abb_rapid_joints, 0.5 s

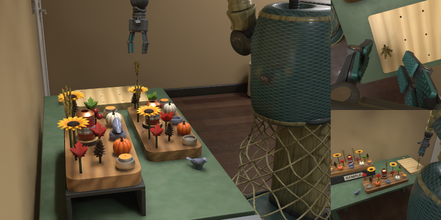R joints 164 6 -54 124 29 -46 -110, 426 -595 254, 15 11 -98, 57 -82 -1, 56. Torso joints 555. Camera 1636 1153 746, -58 -73 -35, -78 62 0
MoveAbsJ [163.7,5.9,-54.4,123.9,28.8,-45.7,-109.8], vmax, fine, tool0;
g_MoveTo 55.5;
Set_torso [554.9];

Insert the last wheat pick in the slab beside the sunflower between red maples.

MoveAbsJ [161.7,5.7,-55.2,123.8,30.8,-45.4,-112.0], vmax, fine, tool0;
